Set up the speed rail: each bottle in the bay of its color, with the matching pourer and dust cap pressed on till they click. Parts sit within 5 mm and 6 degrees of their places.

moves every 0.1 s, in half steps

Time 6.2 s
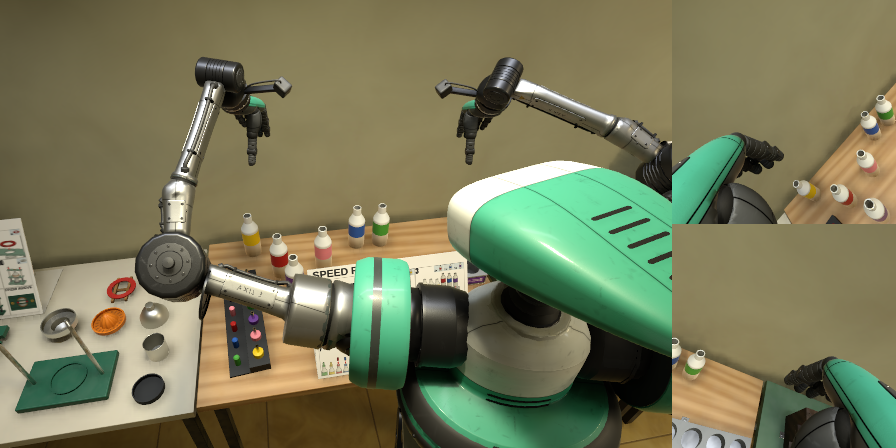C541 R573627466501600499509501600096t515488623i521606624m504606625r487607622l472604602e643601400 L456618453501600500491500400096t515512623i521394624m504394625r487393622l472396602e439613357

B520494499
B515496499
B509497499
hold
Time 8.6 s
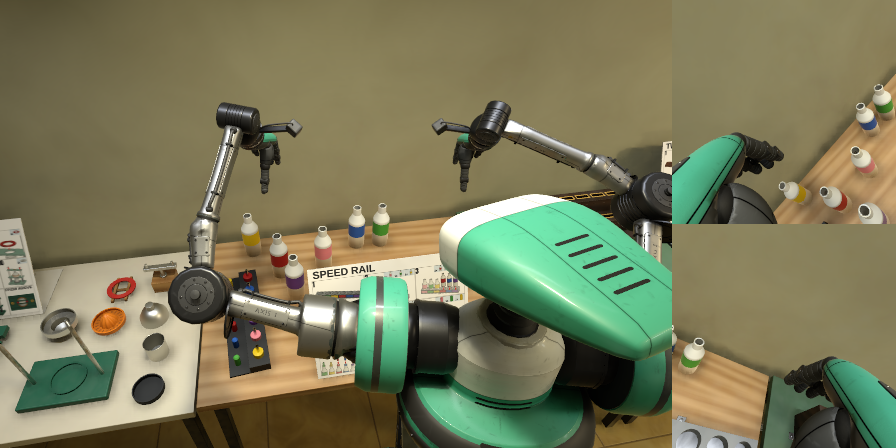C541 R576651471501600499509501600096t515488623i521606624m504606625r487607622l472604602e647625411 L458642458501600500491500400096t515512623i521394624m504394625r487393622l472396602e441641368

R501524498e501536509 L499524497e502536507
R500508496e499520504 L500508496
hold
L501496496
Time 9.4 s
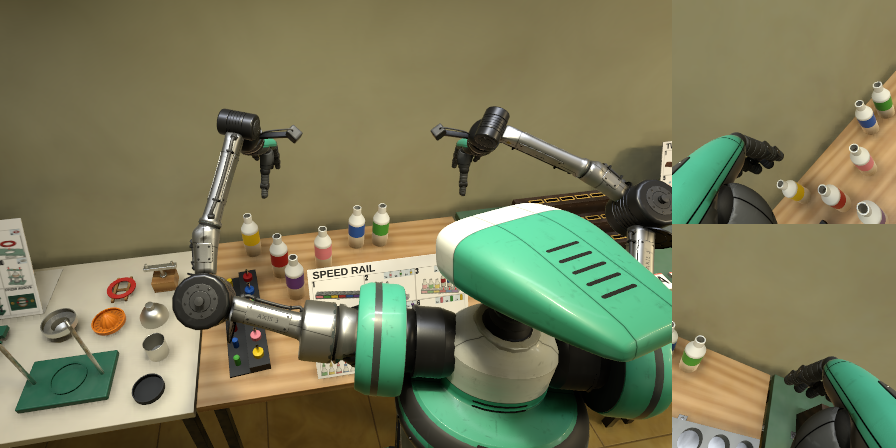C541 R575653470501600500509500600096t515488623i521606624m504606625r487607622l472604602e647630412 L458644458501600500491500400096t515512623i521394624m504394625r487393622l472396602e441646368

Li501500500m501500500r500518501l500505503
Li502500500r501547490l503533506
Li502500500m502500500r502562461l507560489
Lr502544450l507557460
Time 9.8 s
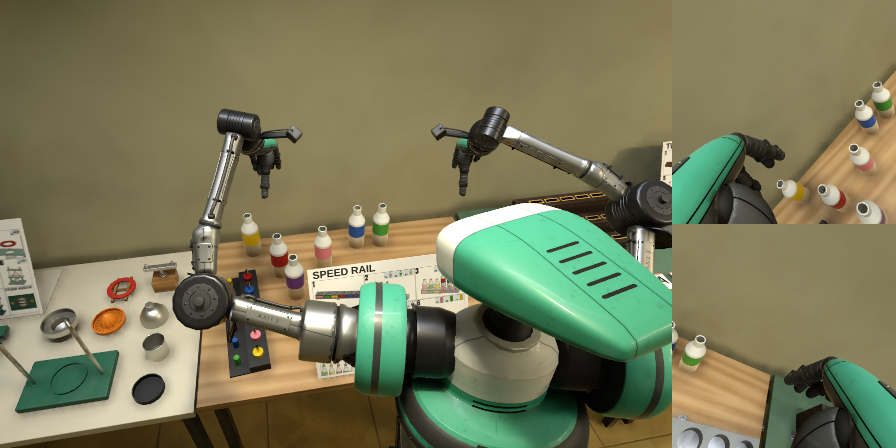C541 R575653470501600499509500600096t515488623i521606624m504606625r487607622l472604602e647630412 L458644458501600500491500400096t515512623i523395624m506394625r489453598l477445601e441646368

Lr502518458l502529455
Ll501505470
Ll501499489
R503498499 Lt500498501i501505501m500502500r500500497l501500496
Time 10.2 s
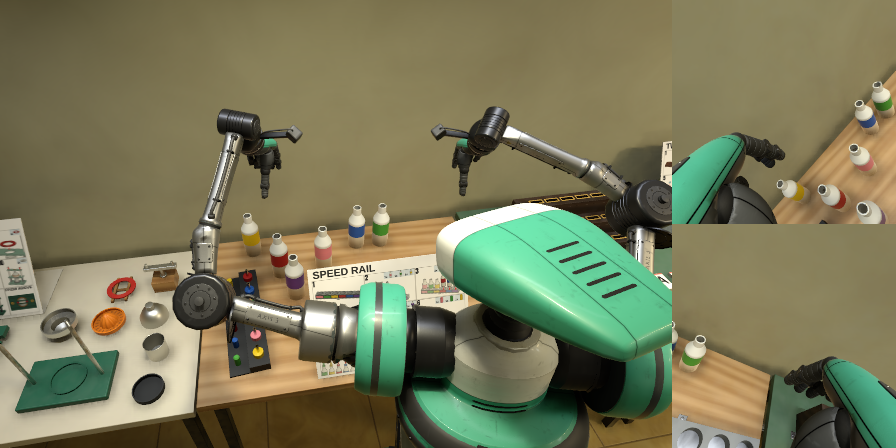C541 R575653470501600499509501600096t515488623i521606624m504606625r487607622l472604602e647630412 L458644458501600500491500400096t515512623i523395624m506394625r490460568l479461561e441646368

R505488498 Lt500493501i501511501m500508500
R511474498 L500498500t500489501i500514501m500512500
R520452497500502500500 Lt500487501i500512500m500512500
R527434496500504500500 Lt500488500i500504500m500511500
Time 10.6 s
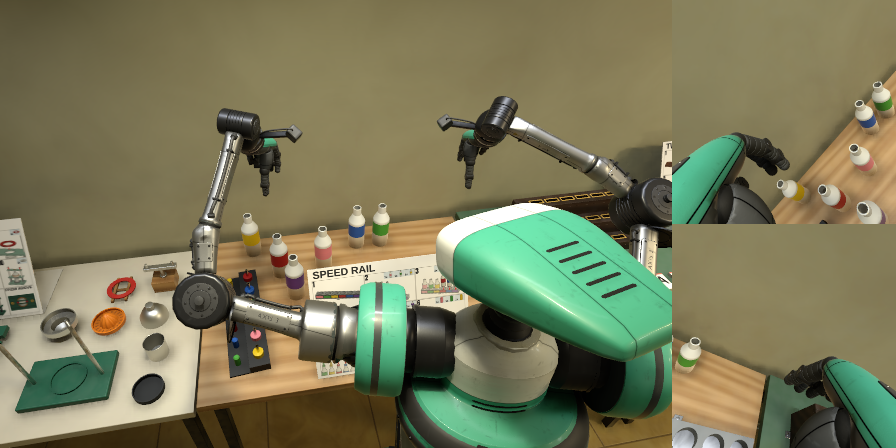C541 R579645470501600499510501599096t515488623i521606624m504606625r487607622l472604602e648628410 L458644458501600500491500400076t515499625i524411626m506407625r490460566l479461560e441646368

R532420495500506500500 Lt500495500i500503500m500505500
R536412495500506500500 Li500500499m501500500
R538408495500506500500 Lt500493500i500505500m500503500r500500499l500500499
R536408495e485456477 Lt500498500i500501500m500502500r499500500
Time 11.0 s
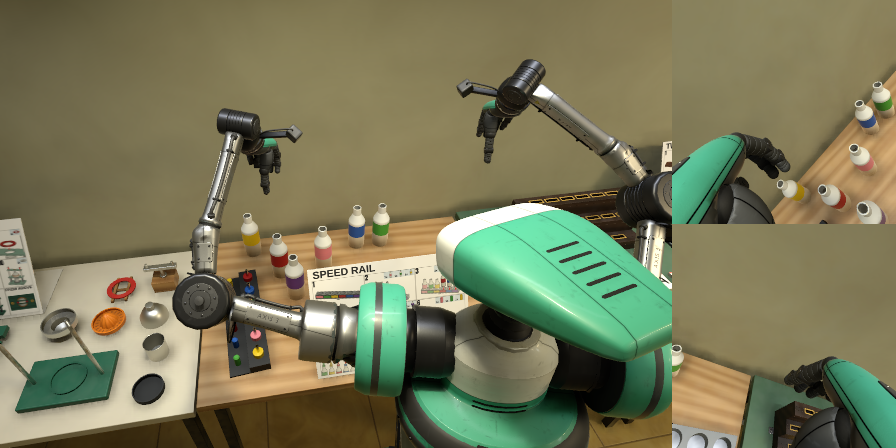C541 R585629469500600499514500599096t515488623i521606624m504606625r487607622l472604602e646621407 L458644458501600500491500400069t515495624i524412625m507410625r490460566l479461560e441646368

R534414494500504500500e483452472 Lt500494500i500504501m500504500r500500499
R532422495501506498500e480458473 Lt500502500i500499500m500501500r500500501
R525442497
R516460498500502500500
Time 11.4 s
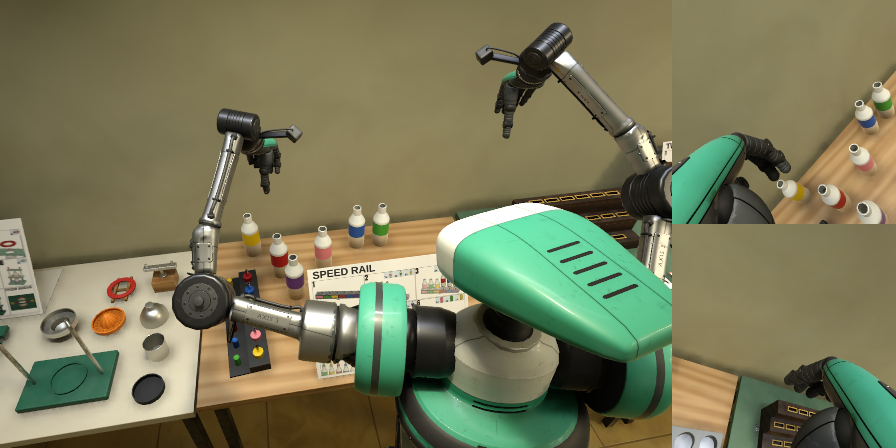C541 R592613469501600499517501599096t515488623i521606624m504606625r487607622l472604602e642613402 L458644458501600500491500400064t515493625i524413625m506413625r490460566l479461559e441646368

R508480501500502500500
hold
R500500500
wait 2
L500500500
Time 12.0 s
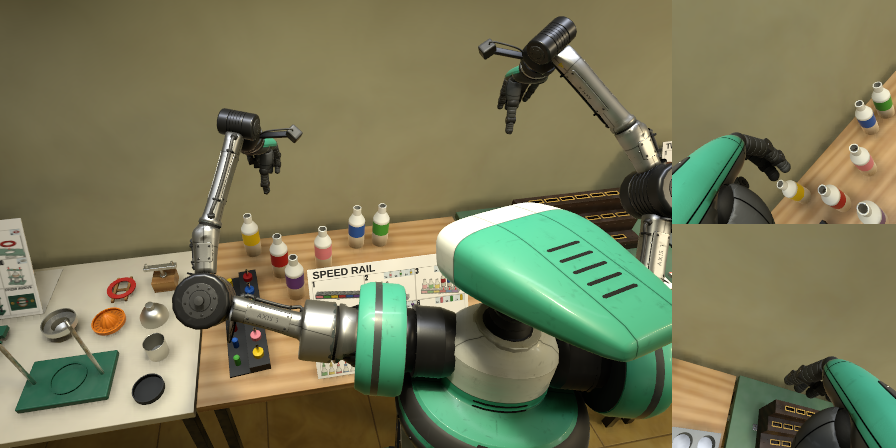C541 R593610469501600499518501598096t515488623i521606624m504606625r487607622l472604602e641612401 L458644458501600500491500400065t515493624i524413625m506413625r490460566l479461559e441646368

L497504501501498498500
L494508504499496497500
L491514507498494495500e499506502
L486518509498492493500e499504497
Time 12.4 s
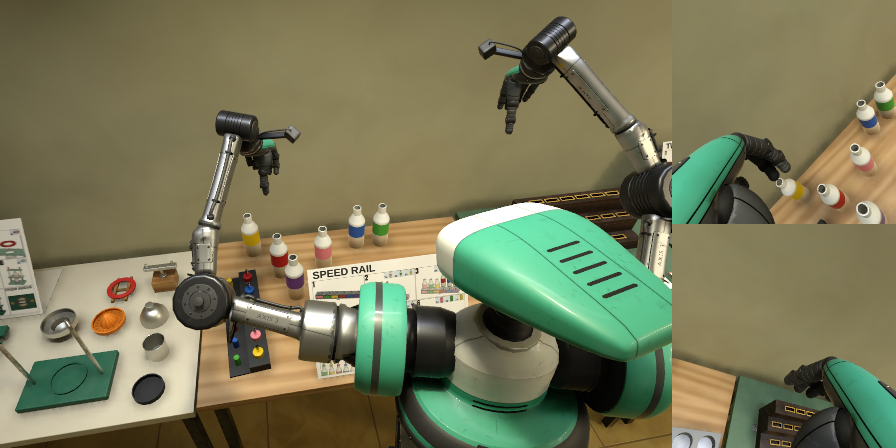C541 R593610469501600499518501598096t515488623i521606624m504606625r487607622l472604602e641612401 L457645459503600499493499400065t515493624i524413625m506413625r490460566l479461559e441647369

L485522511498490493500e498512499
L482528514497490490500e497516501
L482536519495488490500e498518506
L481538521496486488500e498518506
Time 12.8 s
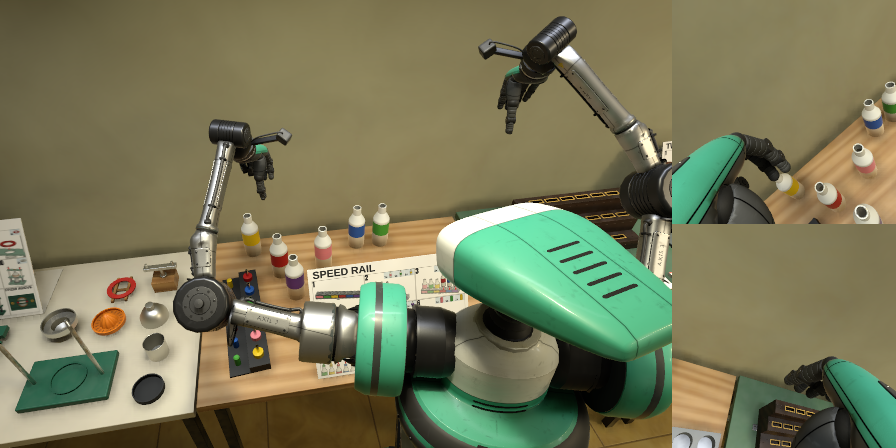C541 R593610469501600499518500598096t515488623i521606624m504606625r487607622l472604602e641612401 L454651461509600498500498400065t515493624i524413625m506413625r490460566l479461559e440650369

L482544523496484488500
L484548526496484488500e498520510
L487554529494484487500e499522513
L490556531494484487500e499520515
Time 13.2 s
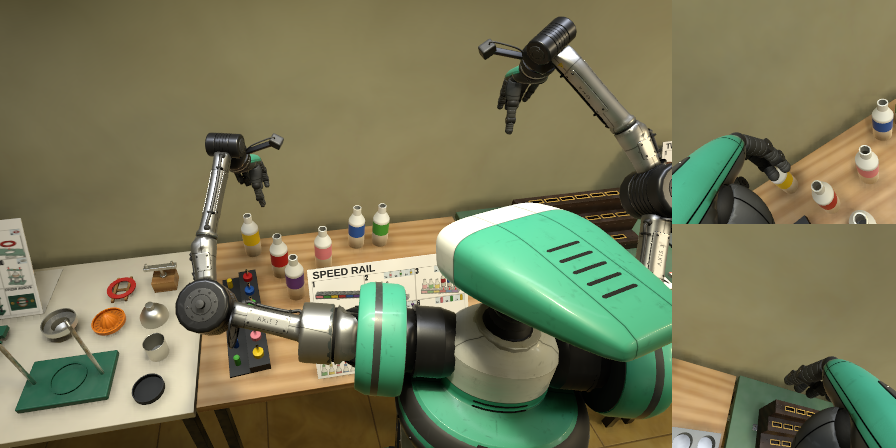C541 R593610469501600499518500598096t515488623i521606624m504606625r487607622l472604602e641612401 L451662467520598496512494401065t515494624i524413625m506413625r490460566l479461559e440655371

L493560534494484489500e502522518
L497560535494484489500e503522520
Re500498500 L501564537493486491500e504518523
L506562539492486493500e504516523
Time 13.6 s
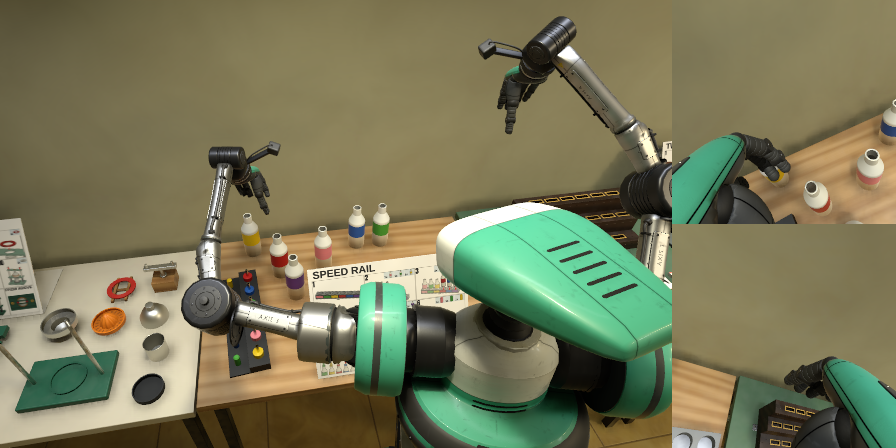C541 R593610469501600499518500598096t515488623i521606624m504606625r487607622l472604602e641612401 L450673473528596494521488403065t515494624i524413625m506413625r490460566l479461559e441659375

Re500498500 L510560540493484495500e506510528
L513562539493486497500e506506528
L511556538494486500500e508506529
L512554537493486502500e508502529
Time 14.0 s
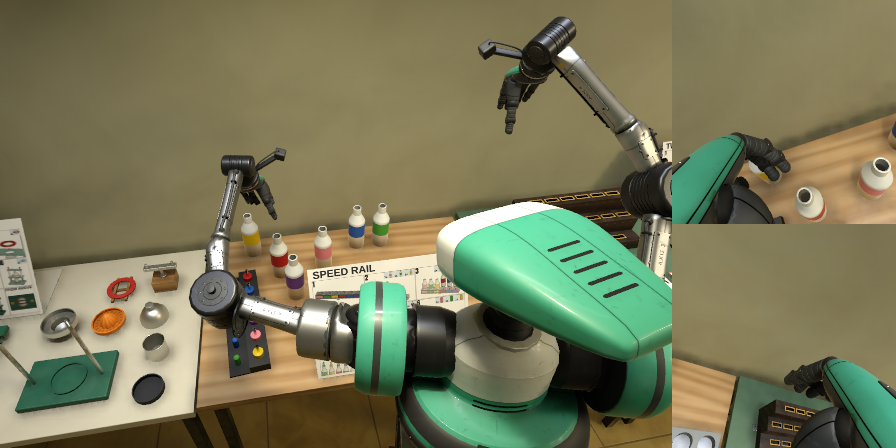C541 R593610469501600499518501598096t515488623i521606624m504606625r487607622l472604602e641611401 L452686482532594492530482406065t515494624i524413625m506413625r490460566l479461559e442661382

L510548536494486504500e509496527
L508542535496488505500e510492530
L505536532497488507500e510488525
L497532529498488510500e510484525
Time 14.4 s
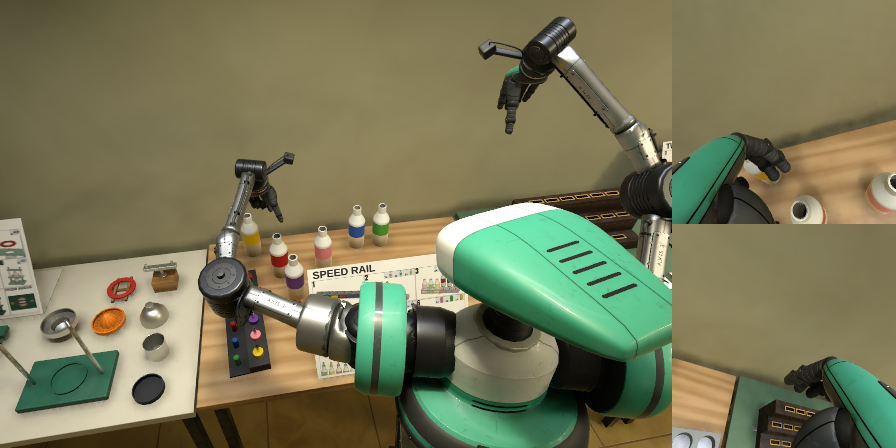C541 R593610469501600499518501598096t515488623i521606624m504606625r487607622l472604602e641612401 L453697490530595491541479411065t515494624i524413625m506413625r490460566l479461559e445660388

L494524528499488513500e510482523
L489518524501488515500e509482521
L481512521501488515500e509482516
Re500500500 L476506519502488516500e509478514
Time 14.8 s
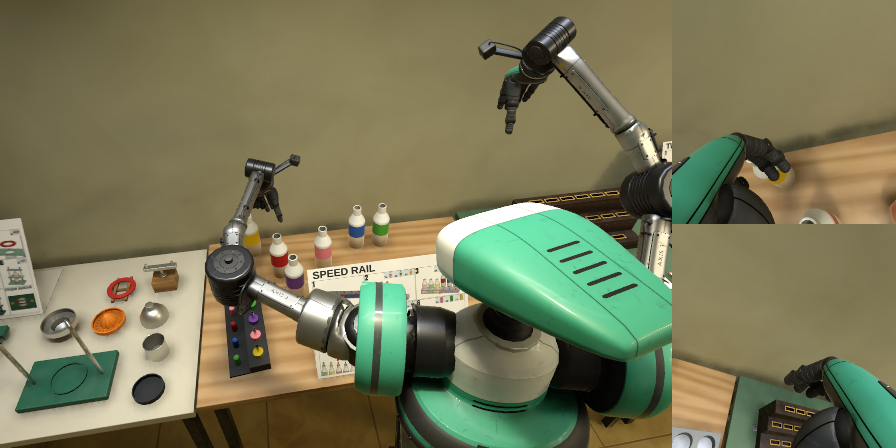C541 R593610469501600499518501598096t515488623i521606624m504606625r487607622l472604602e641612401 L451701496521597493550483415065t515494624i524413625m506413625r490460566l479461559e447656393

L472502517503488514500e508476512
Re503496499 L471496515503488514500e507476509
L468492511503488514500e509478505
L467492507503490514500e507482505
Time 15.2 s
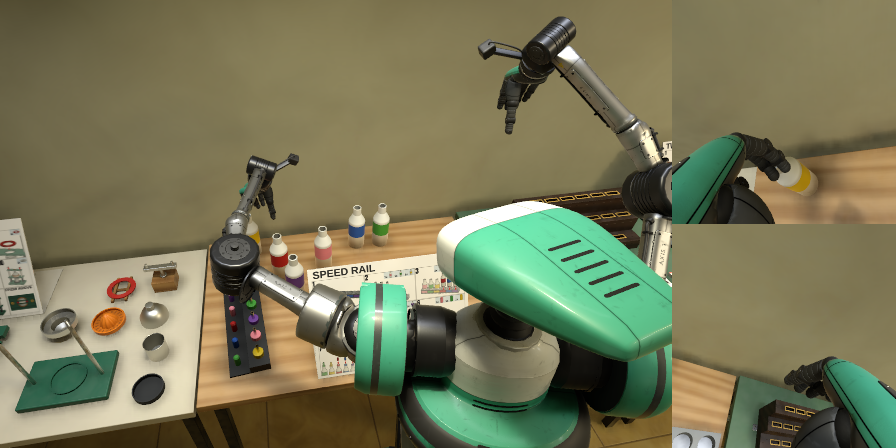C541 R593610469501600499518501598096t515488623i521606624m504606625r487607622l472604602e642611401 L444701499511599496559490420065t515494624i524413625m506413625r490460566l479461559e449651395

L467488507504490512500e506480502
L470486506505492510500e504482501
L473488503503492510500e504482500
L478490500503494508500e504484501
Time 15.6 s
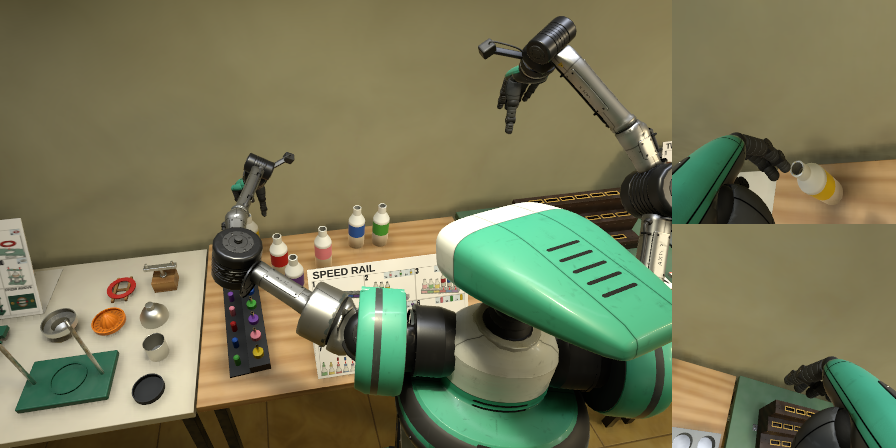C541 R593610469501600499518501598096t515488623i521606624m504606625r487607622l472604602e641611401 L437698500504600499564497424065t515494624i524413625m506413625r490460566l479461559e450647395

L483490500502496507500
L489494500500498504500
L493498502501498503500
hold
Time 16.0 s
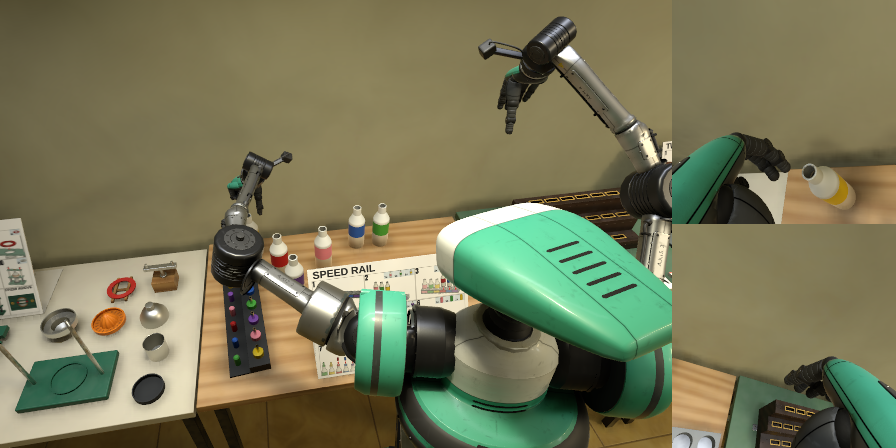C541 R593610469501600499518501598096t515488623i521606624m504606625r487607622l472604602e641612401 L434697500500600500566500425065t515494624i524413625m506413625r490460566l479461559e450646396

hold
L501498498
hold
L499500504
L493506512
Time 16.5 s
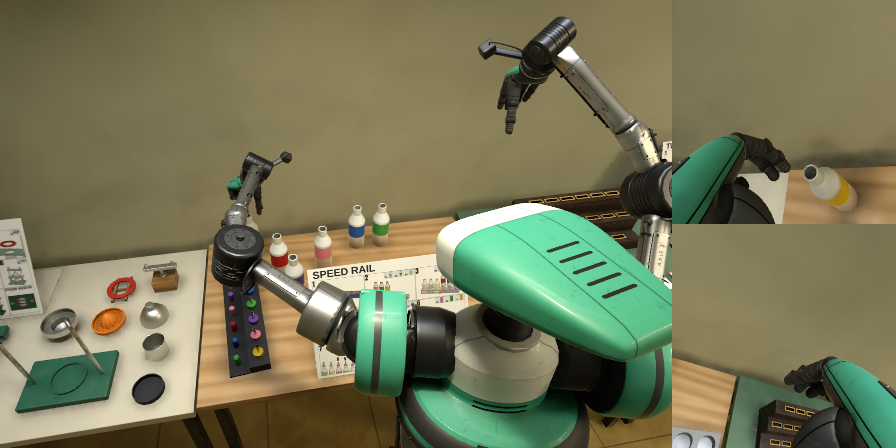C541 R593610469501600499518500598096t515488623i521606624m504606625r487607622l472604602e641612401 L434697501500600500566500425065t515494624i524413625m506413625r490460566l479461559e450646396

L485514522
L476532534e519520535
L471546542e525534546
L468554545e538532551
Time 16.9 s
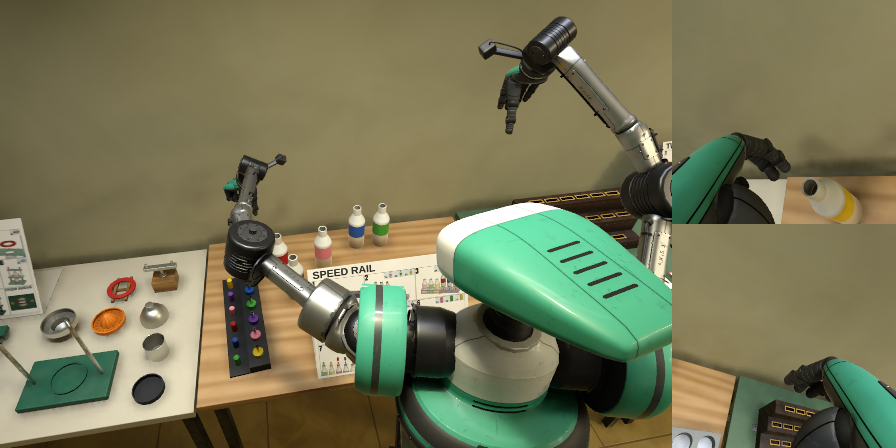C541 R593610469501600499518500598096t515488623i521606624m504606625r487607622l472604602e641612401 L428705508501600499566499425065t515494624i524413625m506413625r490460566l479461559e454649403

L472550541
L480536531
L488522519
L495508509
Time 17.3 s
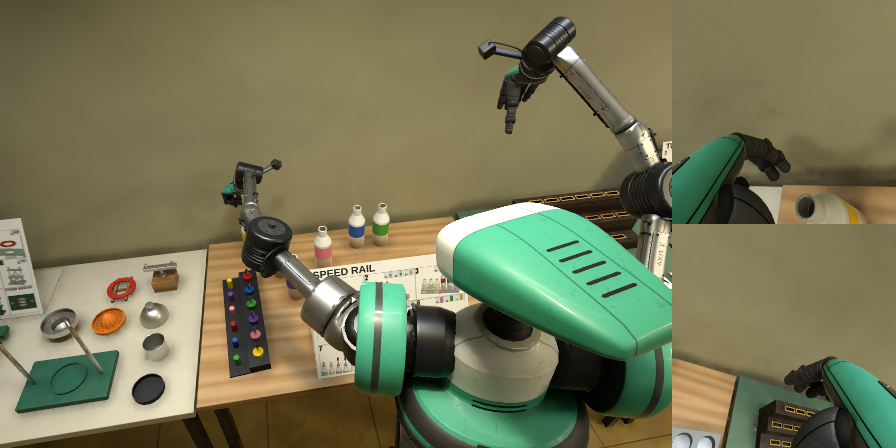C541 R593610469501600499518501598096t515488623i521606624m504606625r487607622l472604602e641612401 L424712513501600499566499425065t515494624i524413625m506413625r490460566l479461559e461654412

hold
L500500500
hold
L503506499
L504522500
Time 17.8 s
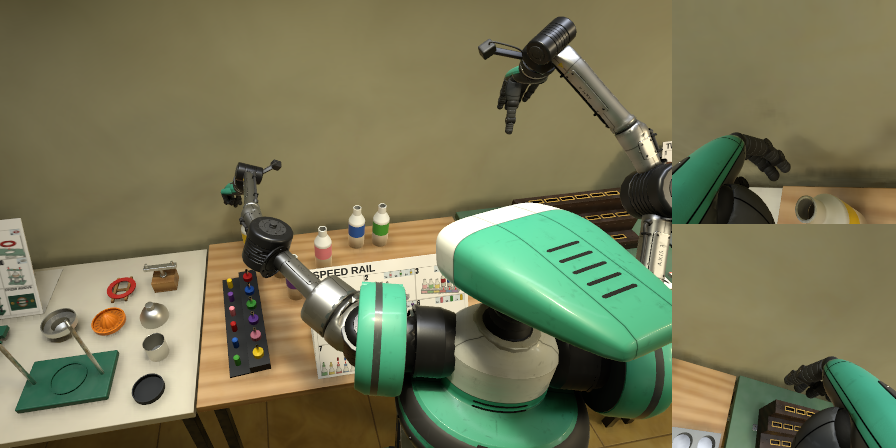C541 R593610469501600499518501598096t515488623i521606624m504606625r487607622l472604602e641612401 L424712514500600500566500425065t515494624i524413625m506413625r490460566l479461559e462655413

L507542498501500503500
L504564500
L500576500
L499574502
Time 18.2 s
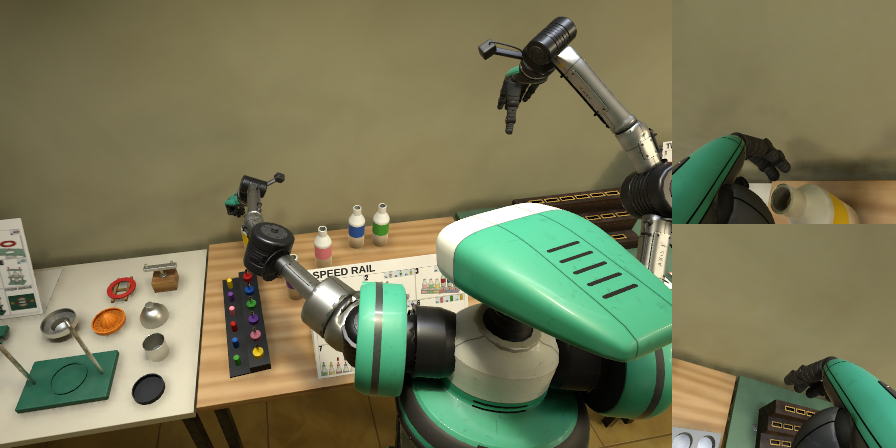C541 R593610469501600499518501598096t515488623i521606624m504606625r487607622l472604602e641612401 L425723513499600500566501425065t515494624i524413625m506413625r490460566l479461559e462660414

L500558500t500496500i500505500m500504500
L500536500t500495500m500505500
L500518500i500505500m500505500
Lt500496500i500505500m500505500
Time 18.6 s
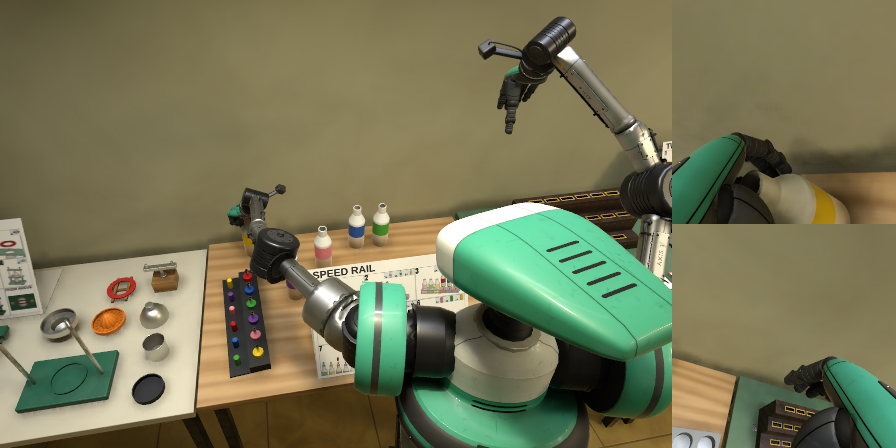C541 R593610469501600499518501598096t515488623i521606624m504606625r487607622l472604602e641612401 L425734514499600500566501425057t515489624i524418625m506418625r490460566l479461559e464665415

Lt500496500i500505500m500505500
Lt500496500i500505500m500505500
Lt500501500i500501500m500505500
Lt500497500i500501500m500501500
Lt500487499i499505500m500505499r500499498l500500499
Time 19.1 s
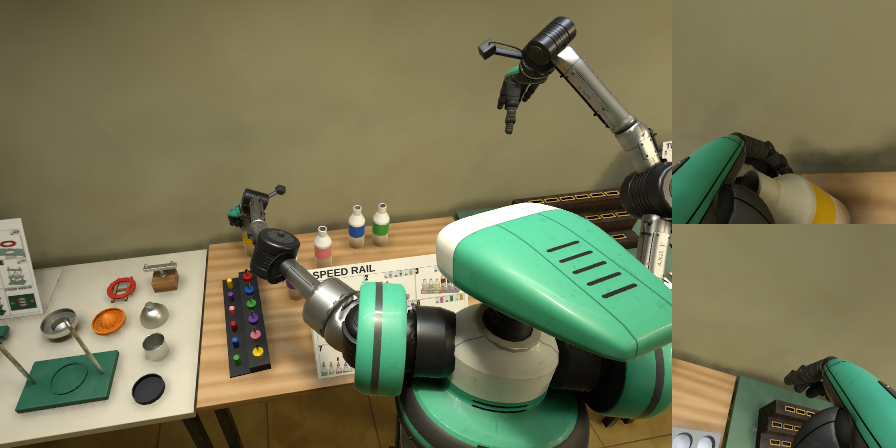C541 R593610469501600499518501598096t515488623i521606624m504606625r487607622l472604602e641612401 L425734514499600500566501425052t515489625i524421625m506423626r490460566l479461559e464665415

Lt501476496i499510498m500508497r500500497l501500497
Lt502474495i499512498m500511497r500500497
L500492500t502474495i499514498m500513497r500500497l501499497
L501476498500498500500m500513497r500500497
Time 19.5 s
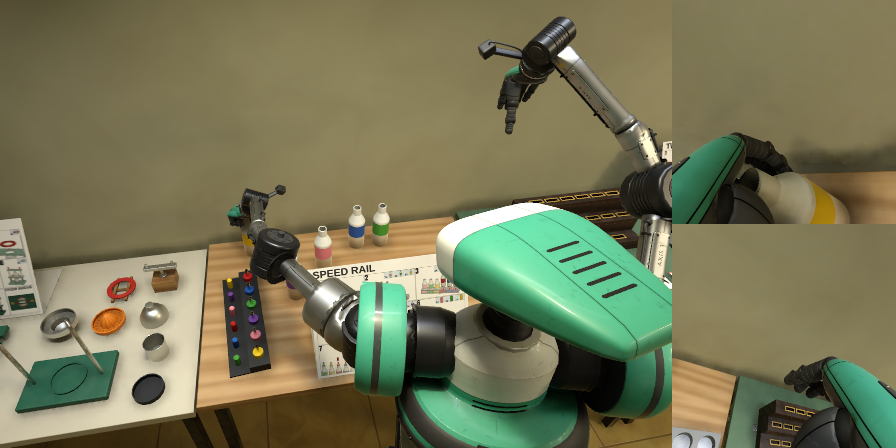C541 R593610469501600499518501598096t515488623i521606624m504606625r487607622l472604602e641612401 L425734514499600500566501425048t515485624i524422625m506423625r490460563l479461556e464665415

L504454500500496500500r500500497l500500498e493470495
L508430501500494500500r500500497l500500498e493458491
L515412499500492500500e490452492
L526404499498490499500r500499497l500499498
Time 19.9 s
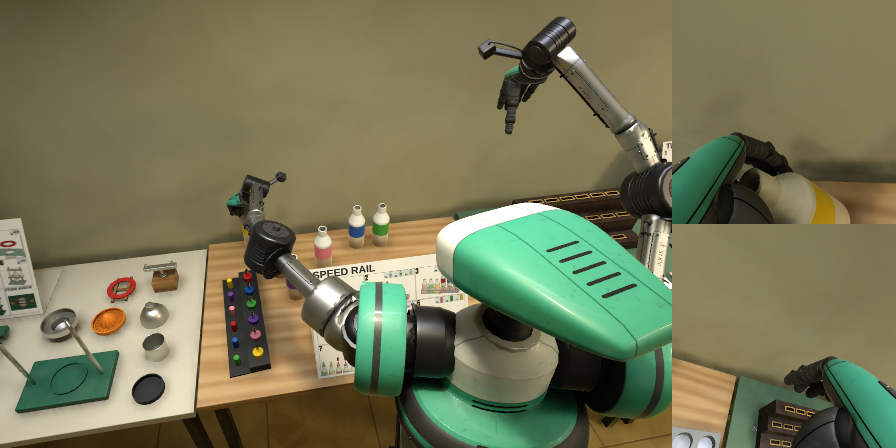C541 R593610469501600499518501598096t515488623i521606624m504606625r487607622l472604602e641612401 L426723514499600501569501427048t515486624i524422626m507423625r490460560l479460554e462657413

L540400501498490499500
L558406501500490500500
L571414499500490500500r500499498l500499499
L584426500498490499500
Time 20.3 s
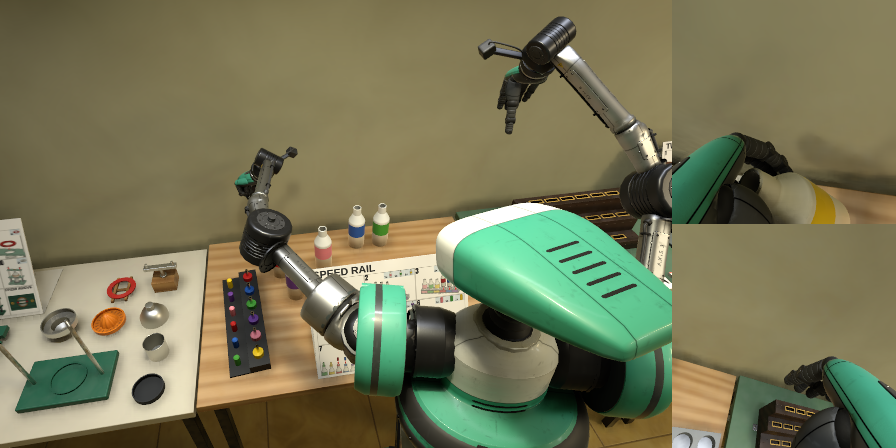C541 R593610469501600499518501598096t515488623i521606624m504606625r487607622l472604602e641612401 L436703514499600501574501433048t515486624i524422626m507423625r490459558l479459552e462648411

L592436499498490499500
L598450495498490499500r499499499l500499499
L604460491498490499500
L606470485498490499500
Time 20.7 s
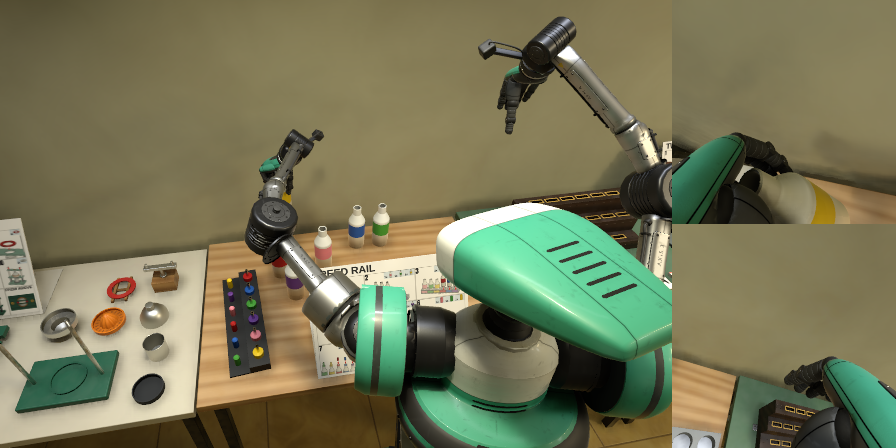C541 R593610469501600499518501598096t515488623i521606624m504606625r487607622l472604602e641612401 L458690514499600500580501440048t515486624i524422626m507423625r490458556l478458551e465642413

L610478482498492499500
L609486478498490499500
L610492476500490500500
L608500471498490499500e532484517
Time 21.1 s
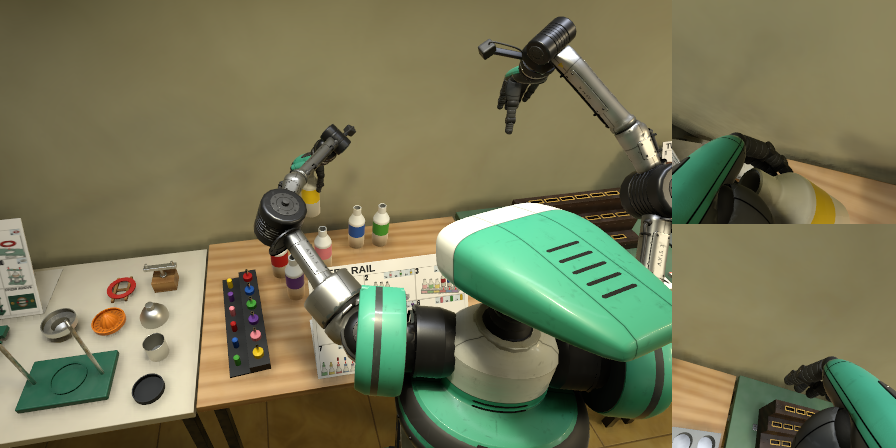C541 R593610469501600499518501598096t515488623i521606624m504606625r487607622l472604602e641612401 L481687510499600501584501446048t515486624i524422626m507423625r490458556l478458551e470639416

L607506466498490499500e535482515
L604510463498490499500e538486519
L603518460498490499500e535492515
L600522457499490497500e536496518
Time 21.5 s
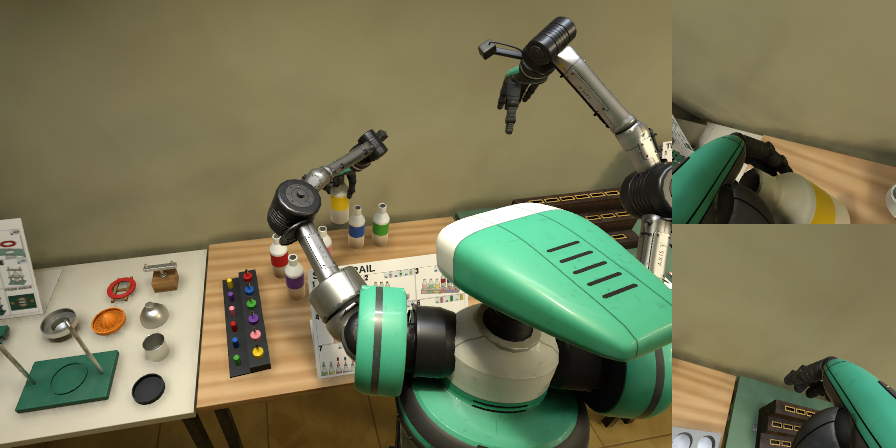C541 R593610469501600499518501598096t515488623i521606624m504606625r487607622l472604602e641612401 L500688504499600500587501451048t515486624i524422626m507423625r490458556l478458551e477635419

L597524454498490499500e540494518
L594528450498490499500e543492516
L591532447500490500500e545496517
R501500498 L587538446498490499500e545502517
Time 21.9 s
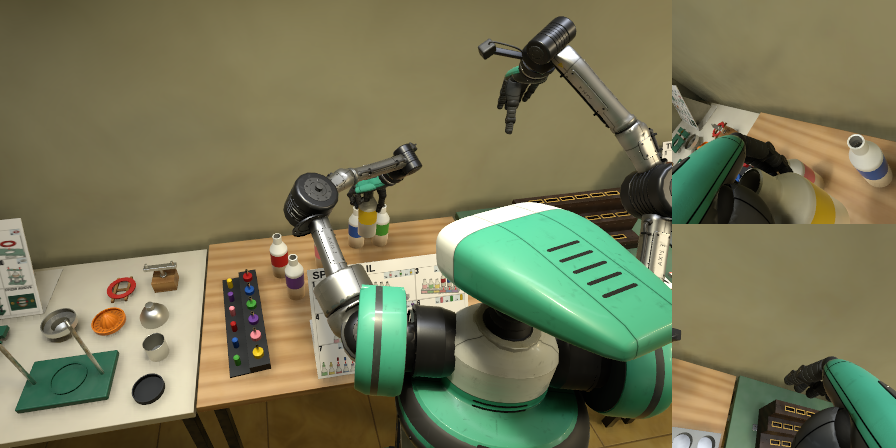C541 R593610469501600499518501598096t515488623i521606624m504606625r487607622l472604602e641612401 L524695493500600501591501459048t515486624i524422626m507423625r490458556l478458551e486634423

L584542444498490499500
L579548445498490499500
L572556446500490500500
L562560451500490500500
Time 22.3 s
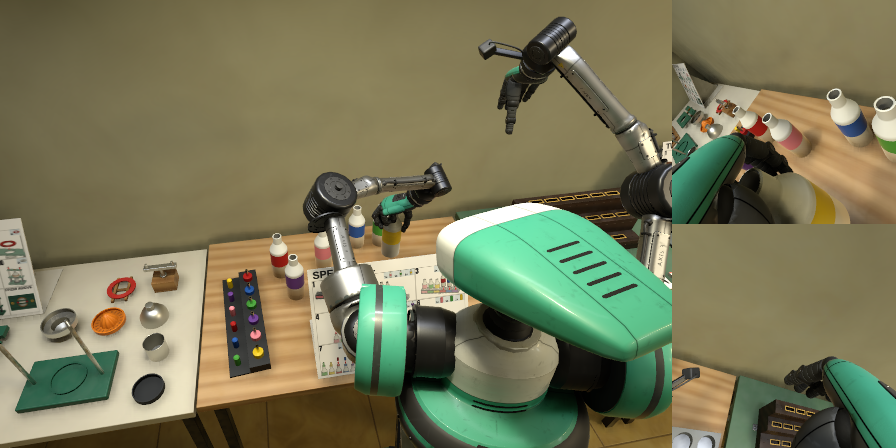C541 R593610469501600499518501598096t515488623i521606624m504606625r487607622l472604602e641612401 L539704483500600500594500465048t515486624i524422626m507423625r490458556l478458551e496638428

L547560462499490497500
L526550478499492497500e524518509
L511534489
L503516497500498500500
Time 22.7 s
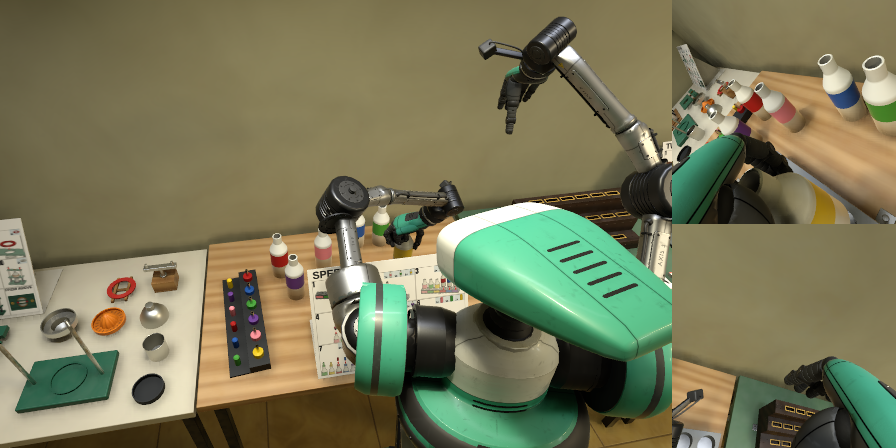C541 R593610469501600499518501598096t515488623i521606624m504606625r487607622l472604602e641612401 L548716477500600500596500471048t515486624i524422626m507423625r490458556l478458551e501642430

hold
hold
hold
hold
L503504493502500501500
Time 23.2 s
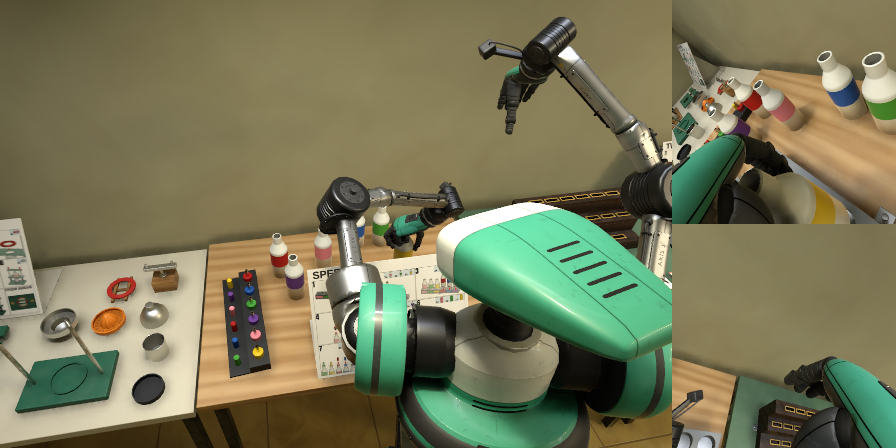C541 R593610469501600499518501598096t515488623i521606624m504606625r487607622l472604602e641612401 L548717477500600500596500472048t515486624i524422626m507423625r490458556l478458551e502642430

L507510488
L506518490502500501500
L504524495502502501500
L501528498500514500500t503474495r500499500
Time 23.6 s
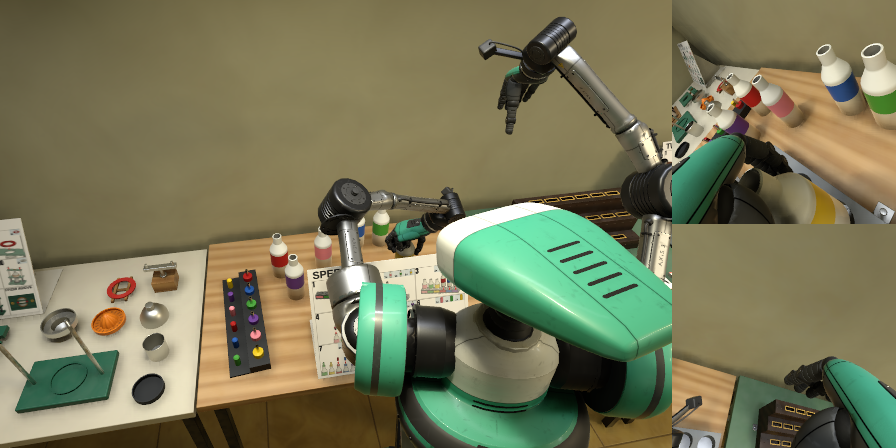C541 R593610469501600499518501598096t515488623i521606624m504606625r487607622l472604602e641612401 L549720475500600501596501472048t515486624i524422626m507423625r490458556l478458551e502644431

L500526500500526500500
L498520499500532500500
L498520499500532500500
L498530499500520500500
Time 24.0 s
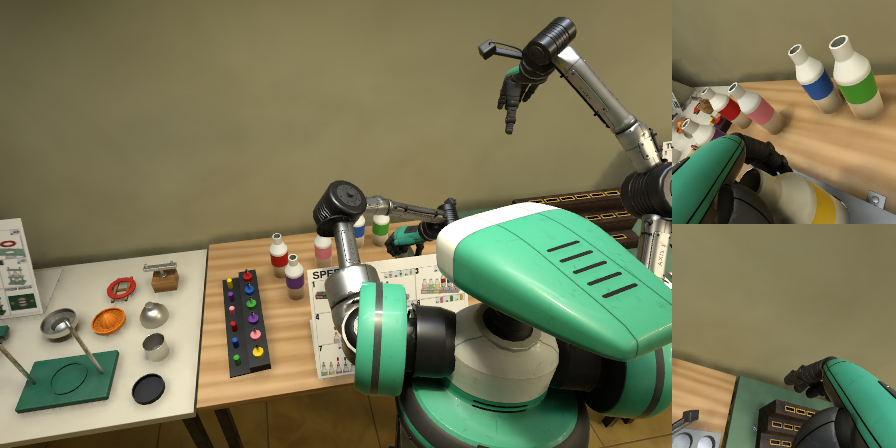C541 R593610469501600499518501598096t515488623i521606624m504606625r487607622l472604602e641612401 L549726475500600501588501452048t516486625i524422626m507423625r490457556l478458551e499645431

L500540500e503514503
L500538500e511512504
L500528500
L501514498
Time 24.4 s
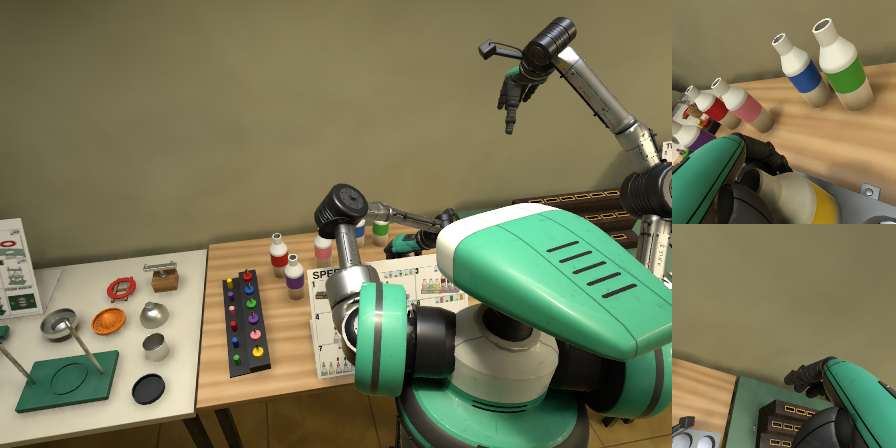C541 R593610469501600499518501598096t515488623i521606624m504606625r487607622l472604602e641612401 L549733475500600501586501449048t516486625i524423626m506423625r490457556l478458551e501648431

hold
hold
hold
L500504500t501480497i499511499m499509498
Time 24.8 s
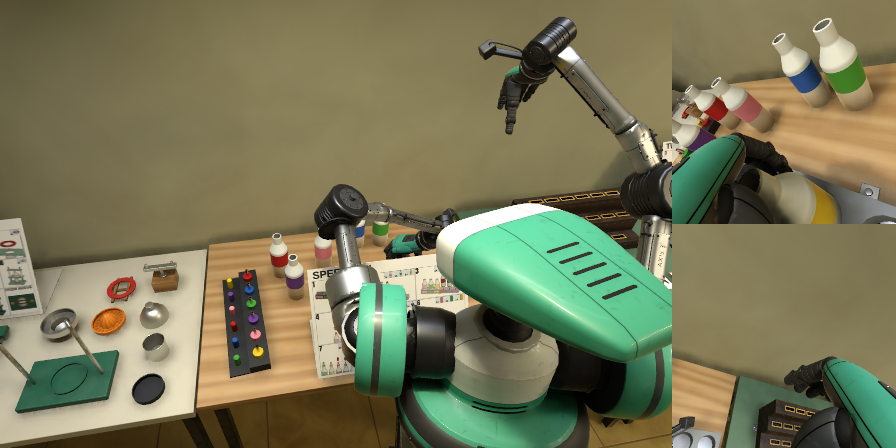C541 R593610468501600499518500598096t515488623i521606624m504606625r487607622l472604602e641612401 L549733475500600502586501449048t516486625i524422626m506423625r490457556l478458551e501648431

L501500498t500493500i500504500m500503500
L499500497t500501500i500499500m500499500
L498498499t500501500i500499500
L500486500500502500500t500501500i500498500m500498500
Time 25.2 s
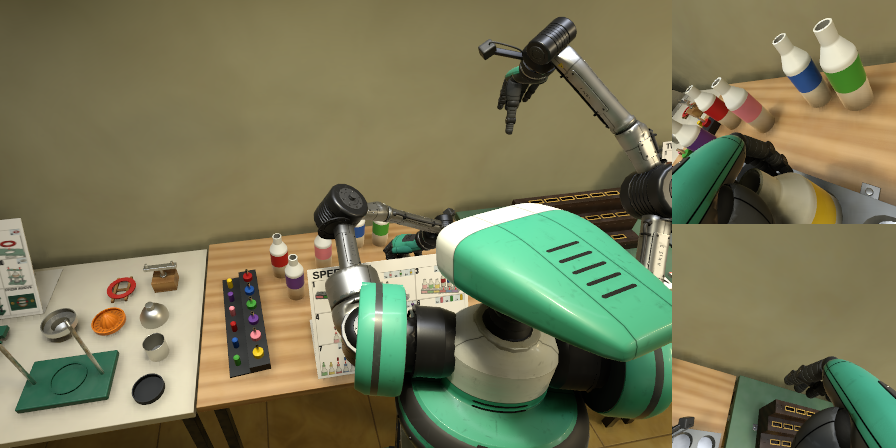C541 R593610469501600499518501598096t515488623i521606624m504606625r487607622l472604602e641612401 L549733475500600501586501449052t516488625i524421626m506422626r490457556l478458551e500647431

L501468498t500502500i500498500m500498500
L501442498500506500500t500505500i500495500m500493500r500501501l500501501
L500422500500508500500t500506500i500493500m500492500r500501502l501502505
L500408506500508500500t499504500r500502506l500501503e480456484
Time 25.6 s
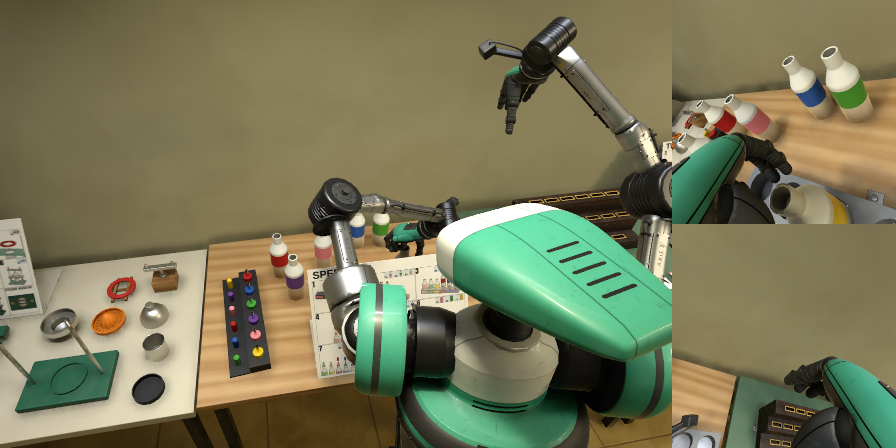C541 R593610469501600499518501598096t515488623i521606624m504606625r487607622l472604602e641612401 L549720475500600502584501445063t516493625i524415626m506415626r490458558l478459553e497642429

L496404516500510500500r500501504l501502505e485456483
L493414536497510501500r500501507l500500503e491464486
L489432556497510501500l500500503e497476490
L485458578500510500500i499500500r500501503l500500502
